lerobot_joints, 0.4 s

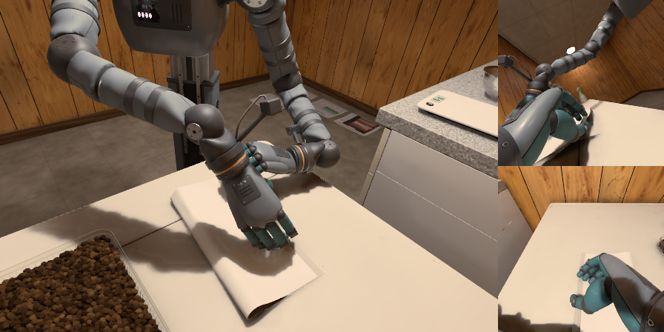R joints 63 -16 -92 57 -120 40 -116, 382 289 790, -38 41 -83, 87 47 -16, 36, tips 15 21 124, 21 72 125, 4 72 125, -13 72 122, -28 75 109. L joints -26 17 25 96 118 -84 -95, 278 172 790, 32 -74 -59, -35 48 -80, 7, tips 15 -34 124, 21 -57 125, 4 -57 125, -13 -54 122, -28 -54 110. Torso joints 685. Camera 771 253 1192, -80 -6 -60, -12 99 6
{"right_j1.pos": 63.4, "right_j2.pos": -16.0, "right_j3.pos": -92.2, "right_j4.pos": 57.0, "right_j5.pos": -120.2, "right_j6.pos": 40.4, "right_j7.pos": -116.2, "right_grip.pos": 38, "right_thumb_x.pos": 15.3, "right_thumb_y.pos": 20.7, "right_thumb_z.pos": 124.4, "right_index_x.pos": 20.9, "right_index_y.pos": 72.0, "right_index_z.pos": 125.3, "right_middle_x.pos": 4.0, "right_middle_y.pos": 72.0, "right_middle_z.pos": 125.2, "right_ring_x.pos": -12.7, "right_ring_y.pos": 72.0, "right_ring_z.pos": 121.7, "right_little_x.pos": -27.6, "right_little_y.pos": 74.7, "right_little_z.pos": 109.1, "left_j1.pos": -25.8, "left_j2.pos": 17.5, "left_j3.pos": 24.5, "left_j4.pos": 95.9, "left_j5.pos": 117.5, "left_j6.pos": -84.2, "left_j7.pos": -95.1, "left_grip.pos": 8, "left_thumb_x.pos": 15.4, "left_thumb_y.pos": -34.5, "left_thumb_z.pos": 124.1, "left_index_x.pos": 21.2, "left_index_y.pos": -56.6, "left_index_z.pos": 125.4, "left_middle_x.pos": 4.3, "left_middle_y.pos": -57.1, "left_middle_z.pos": 125.1, "left_ring_x.pos": -12.7, "left_ring_y.pos": -54.3, "left_ring_z.pos": 121.6, "left_little_x.pos": -27.8, "left_little_y.pos": -54.3, "left_little_z.pos": 109.7, "t1.pos": 684.7}

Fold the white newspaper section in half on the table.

{"right_j1.pos": 63.0, "right_j2.pos": -16.1, "right_j3.pos": -92.2, "right_j4.pos": 56.3, "right_j5.pos": -119.5, "right_j6.pos": 40.3, "right_j7.pos": -116.9, "right_grip.pos": 38, "right_thumb_x.pos": 15.2, "right_thumb_y.pos": 20.9, "right_thumb_z.pos": 124.4, "right_index_x.pos": 20.9, "right_index_y.pos": 71.9, "right_index_z.pos": 125.3, "right_middle_x.pos": 3.9, "right_middle_y.pos": 71.9, "right_middle_z.pos": 125.2, "right_ring_x.pos": -13.8, "right_ring_y.pos": 77.5, "right_ring_z.pos": 123.3, "right_little_x.pos": -27.6, "right_little_y.pos": 75.4, "right_little_z.pos": 109.5, "left_j1.pos": -25.9, "left_j2.pos": 17.5, "left_j3.pos": 24.8, "left_j4.pos": 95.8, "left_j5.pos": 117.9, "left_j6.pos": -83.9, "left_j7.pos": -94.2, "left_grip.pos": 0, "left_thumb_x.pos": 14.5, "left_thumb_y.pos": -41.1, "left_thumb_z.pos": 124.2, "left_index_x.pos": 21.3, "left_index_y.pos": -48.3, "left_index_z.pos": 125.2, "left_middle_x.pos": 4.3, "left_middle_y.pos": -48.9, "left_middle_z.pos": 125.2, "left_ring_x.pos": -12.8, "left_ring_y.pos": -47.8, "left_ring_z.pos": 121.6, "left_little_x.pos": -27.6, "left_little_y.pos": -49.3, "left_little_z.pos": 109.6, "t1.pos": 684.4}
